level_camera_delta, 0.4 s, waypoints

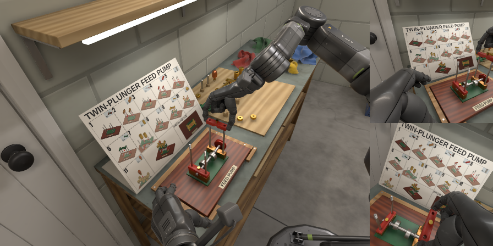R 66 434 495, -16 96 -24, -81 1 59, 43, tips 15 8 125, 15 88 126, 7 45 63, -10 42 56, -22 42 51. L -27 458 241, 29 79 54, 73 18 -66, 96, tips 15 12 123, 21 -106 124, 4 -106 125, -13 -107 122, -28 -104 102. Base. Camera 610, -5 65 75, 100 8 0

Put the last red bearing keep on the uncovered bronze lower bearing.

R501519499500500500485t500517498i501483500m500500500r500501499l501499501 B500500500
